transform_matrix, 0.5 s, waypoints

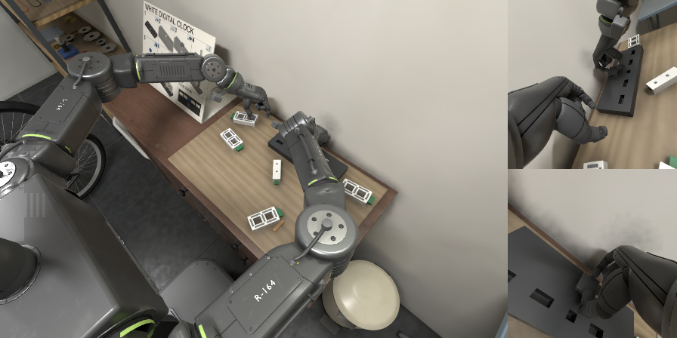R 669 -22 46, 0 -1 -100, 100 -3 0, 15, tips 14 20 91, 14 57 92, 5 38 53, -9 35 47, -18 35 43. L 621 152 108, -2 -20 -98, -68 72 -14, 20, tips 12 -17 104, 13 -62 105, 5 -36 62, -8 -34 56, -18 -33 50. Base. Camera 244 -268 696, 32 42 -85, 70 -71 -9
right matrix: 0.030 1.000 -0.003 0.669 1.000 -0.031 -0.007 -0.022 -0.007 -0.003 -1.000 0.046; gripper: 0.015; thumb: 0.014 0.020 0.091; index: 0.014 0.057 0.092; middle: 0.005 0.038 0.053; ring: -0.009 0.035 0.047; little: -0.018 0.035 0.043
left matrix: -0.736 -0.677 -0.015 0.621 -0.661 0.723 -0.202 0.152 0.148 -0.139 -0.979 0.108; gripper: 0.020; thumb: 0.012 -0.017 0.104; index: 0.013 -0.062 0.105; middle: 0.005 -0.036 0.062; ring: -0.008 -0.034 0.056; little: -0.018 -0.033 0.050
base: 0.000 0.000 0.000

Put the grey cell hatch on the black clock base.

right matrix: 0.066 0.998 -0.007 0.670 0.997 -0.066 -0.028 -0.021 -0.028 -0.005 -1.000 0.044; gripper: 0.000; thumb: 0.014 0.030 0.087; index: 0.016 0.045 0.087; middle: 0.005 0.038 0.054; ring: -0.008 0.035 0.048
left thumb: 0.013 -0.017 0.104; middle: 0.005 -0.036 0.063; ring: -0.009 -0.033 0.054; little: -0.017 -0.033 0.050
base: 0.001 -0.001 0.000
